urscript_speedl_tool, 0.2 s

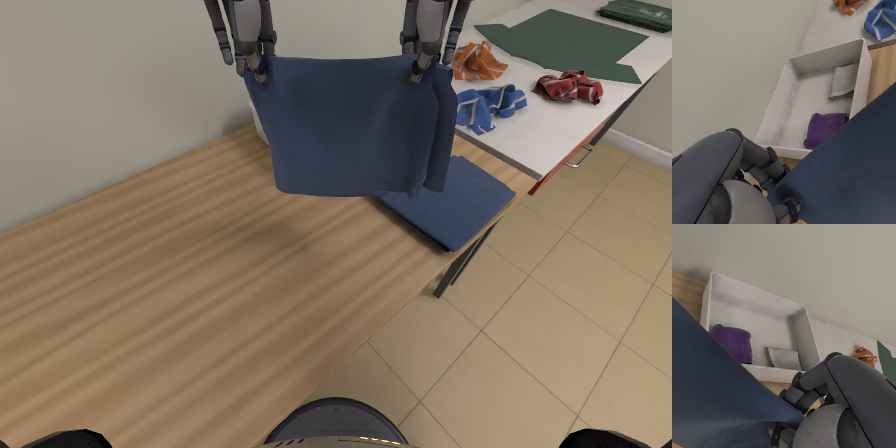R 104 188 386, 1 100 0, -15 0 99, 3, tips 17 44 121, 21 62 125, 4 62 125, -13 58 122, -27 58 109. L -98 187 385, -1 100 0, -12 0 -99, 4, tips 18 -44 122, 22 -64 126, 4 -62 125, -13 -57 122, -27 -59 109. Base. Head 0 53. Camera 1390, 0 80 61, 100 0 0

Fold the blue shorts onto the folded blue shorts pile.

speedl(in_tool([0.000, 0.000, 0.000, 0.00, 0.00, 0.00]), a=5) # right
rq_move(255) # right
set_thumb([0.000, 0.000, 0.000]) # right
set_index([0.000, 0.000, 0.000]) # right
set_middle([0.000, 0.000, 0.000]) # right
set_ring([0.000, 0.000, 0.000]) # right
set_little([0.000, 0.000, 0.000]) # right
speedl(in_tool([0.000, 0.000, 0.000, 0.00, 0.00, 0.00]), a=5) # left
rq_move(255) # left
set_thumb([0.000, 0.000, 0.000]) # left
set_index([0.000, 0.000, 0.000]) # left
set_middle([0.000, 0.000, 0.000]) # left
set_ring([0.000, 0.000, 0.000]) # left
set_little([0.000, 0.000, 0.000]) # left
set_base([-0.001, 0.000, -0.19])
set_head([0.00, 0.00])
